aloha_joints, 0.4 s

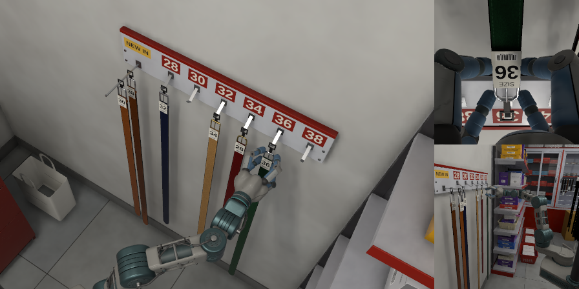R joints -12 27 12 78 -45 0 -45, 803 125 1269, 87 50 0, -35 61 71, 50, tips 0 -33 155, 33 0 156, 0 35 157, -35 0 156. Torso joints 472. Base. Camera 201 -415 2443, 34 46 -82, 87 -49 9
[-0.206, 0.467, 0.204, 1.361, -0.785, 0.007, -0.779, 0.31, 0.000, -0.033, 0.155, 0.033, 0.000, 0.156, 0.000, 0.035, 0.157, -0.035, 0.000, 0.156, 0.472, 0.000, 0.000, 0.000]

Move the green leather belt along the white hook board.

[-0.220, 0.457, 0.239, 1.362, -0.759, -0.021, -0.804, 0.22, 0.000, -0.018, 0.150, 0.007, 0.001, 0.144, -0.003, 0.003, 0.142, -0.004, 0.001, 0.140, 0.472, 0.000, 0.000, 0.000]
